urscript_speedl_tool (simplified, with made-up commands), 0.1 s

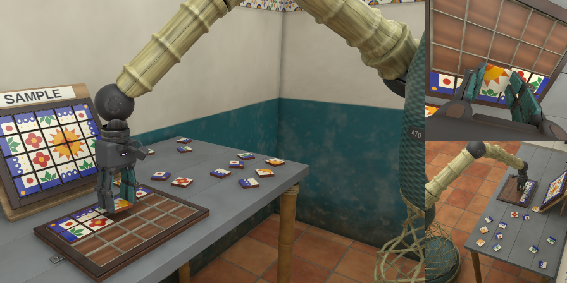R -233 351 717, -5 100 -6, -63 -8 -78, 49. Base. Camera 410, 0 28 96, 100 1 0

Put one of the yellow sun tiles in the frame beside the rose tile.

speedl(in_tool([0.000, 0.001, 0.035, 0.00, 0.00, 0.00]), a=5)
rq_move(160)
set_base([0.000, 0.000, 0.00])
